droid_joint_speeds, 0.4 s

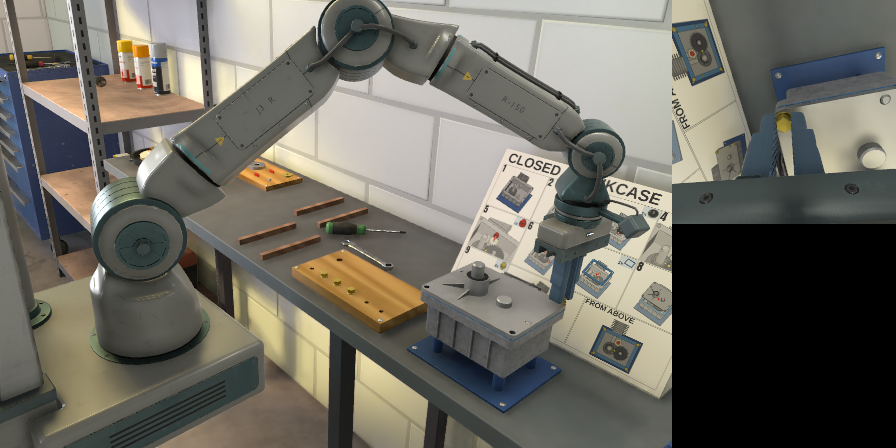R joints 19 47 -30 77 24 63 46, 548 -362 144, 0 0 -100, -99 15 0, 11. Torso joints 553. Base. Camera -214 -694 582, 61 68 -40, 75 -66 2

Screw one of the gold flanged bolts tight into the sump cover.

[-0.22, 0.11, -0.41, 0.01, 0.35, 0.09, 1.81, 0.93, 0.000, 0.000, 0.000, 0.000]
